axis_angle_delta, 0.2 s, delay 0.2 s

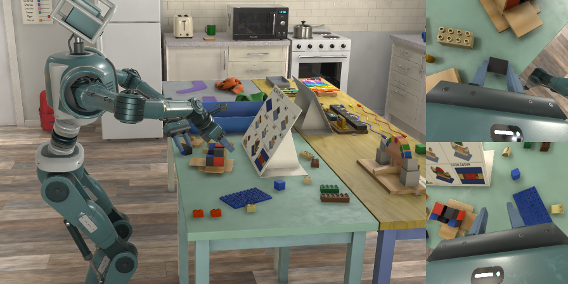R 530 -290 160, 66 13 -74, 19 -98 -1, 42. L 441 93 25, 31 -54 -78, -87 -49 0, 39. Base. Camera 82 -2049 797, 21 92 -32, 98 -22 1

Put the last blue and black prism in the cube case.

right position: 0.0 0.0 0.0
left position: 0.0 0.0 1.7; rotation: 0.37 0.40 0.84 0.1; gripper: 3.3
base: 0.0 0.0 0.0
